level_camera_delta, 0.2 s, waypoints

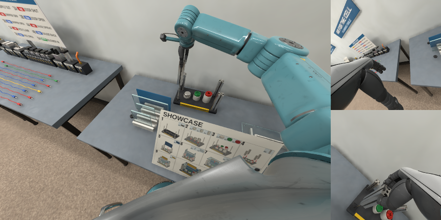R 90 307 554, 0 100 -2, 32 2 95, 23, tips 15 26 124, 24 64 125, 6 64 125. L -479 177 142, 0 100 0, 34 0 -94, 96, tips 15 12 123, 21 -106 124, 4 -106 125. Base. Head -20 52. Camera 1390, 0 79 62, 100 0 0

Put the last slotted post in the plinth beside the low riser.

R500504500501500500486t504534486i497481493m499482492 L500500500500500500500 B500500500
